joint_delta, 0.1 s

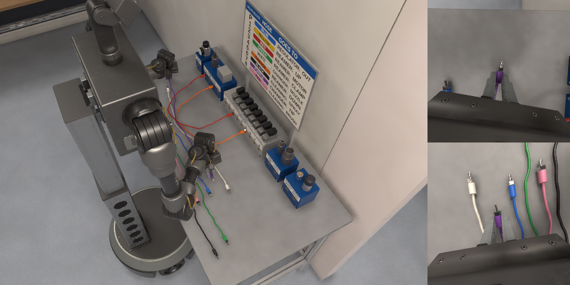R joints -1 17 -45 109 2 -107 132, 304 -180 35, 0 -27 -96, -100 -2 1, 14. L joints -5 14 9 98 30 -86 38, 379 498 37, 10 30 -95, 97 -26 2, 13. Torso joints 936. Base. Camera -50 -907 1437, 26 51 -82, 89 -45 0

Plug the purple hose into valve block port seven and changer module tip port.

R480531495566496468501486 L429489520610505469481487 B500500500
